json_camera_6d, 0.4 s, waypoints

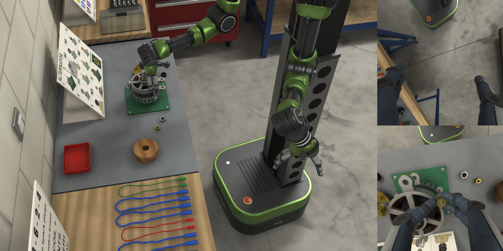R -160 -181 1876, 3 69 72, 10 72 -69, 10, tips 0 -14 146, 12 13 148, -12 15 147. L 372 144 1421, 3 65 76, 96 19 -20, 126, tips 0 75 145, 12 -74 147, -12 -74 147. Base. Camera 1439, -3 -65 -76
{"right": {"position": [-0.160, -0.181, 1.876], "rotation": [0.994, -0.099, 0.047, 0.104, 0.718, -0.688], "gripper": 0.010, "thumb": [0.000, -0.014, 0.146], "index": [0.012, 0.013, 0.148], "middle": [-0.012, 0.015, 0.147]}, "left": {"position": [0.372, 0.144, 1.421], "rotation": [0.275, -0.736, 0.619, 0.961, 0.194, -0.197], "gripper": 0.126, "thumb": [0.000, 0.075, 0.145], "index": [0.012, -0.074, 0.147], "middle": [-0.012, -0.074, 0.147]}, "base": [0.000, 0.000, 0.000]}

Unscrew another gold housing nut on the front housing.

{"right": {"position": [-0.162, -0.179, 1.875], "rotation": [0.418, -0.698, 0.582, 0.905, 0.269, -0.329], "gripper": 0.000, "thumb": [0.000, -0.001, 0.140], "index": [0.012, 0.004, 0.143], "middle": [-0.012, 0.003, 0.143]}, "left": {"position": [0.372, 0.145, 1.421], "rotation": [0.273, -0.738, 0.617, 0.962, 0.194, -0.194], "gripper": 0.126, "thumb": [0.000, 0.075, 0.145], "index": [0.012, -0.074, 0.147], "middle": [-0.012, -0.074, 0.147]}, "base": [0.000, 0.000, 0.000]}
